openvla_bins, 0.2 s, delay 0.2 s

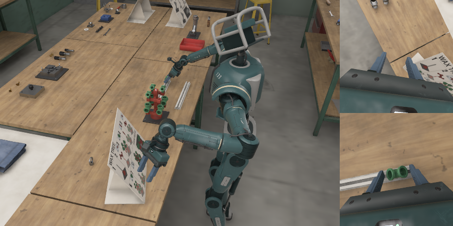R -22 -252 2414, -58 56 60, 25 -57 78, 69. L -96 236 1267, -42 87 27, -60 -49 64, 54. Base. Camera 1283, 1 -80 -60

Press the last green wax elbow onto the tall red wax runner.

128 128 128 128 128 128 159 128 128 128 128 128 128 126 128 128 128
